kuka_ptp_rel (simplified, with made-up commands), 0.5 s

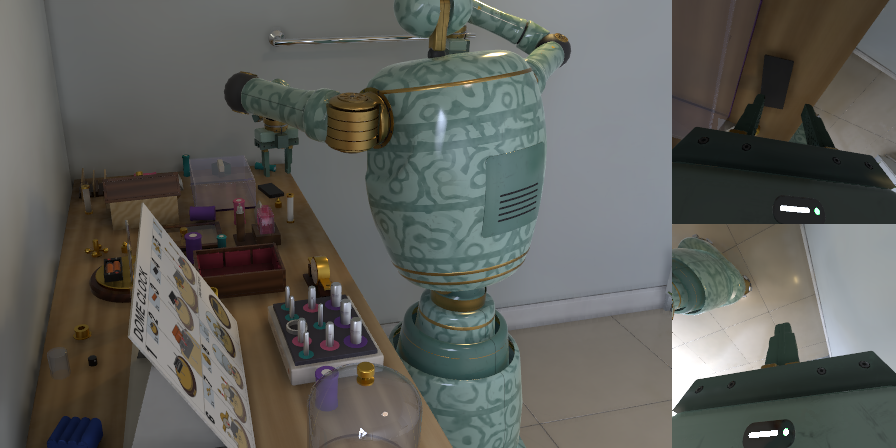R joints 122 75 -82 114 -131 145 -73, 424 -374 1032, -1 1 -100, 86 -52 -1, 0. L joints 107 15 -109 70 124 -87 69, 605 91 811, 1 0 -100, -18 -98 0, 52. Torso joints 215. Base. Camera -940 1105 1493, 71 -56 -42, -62 -79 1

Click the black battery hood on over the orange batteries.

R: PTP_REL {A1 2.01, A2 0.10, A3 -0.26, A4 0.13, A5 -0.49, A6 1.86, A7 -1.11}
L: PTP_REL {A1 -2.00, A2 0.60, A3 0.07, A4 -1.85, A5 -2.10, A6 1.50, A7 -1.97}
SET_torso({t1 -6.5})
SET_base({forward -0.1, left 0.0, turn_left -0.04})
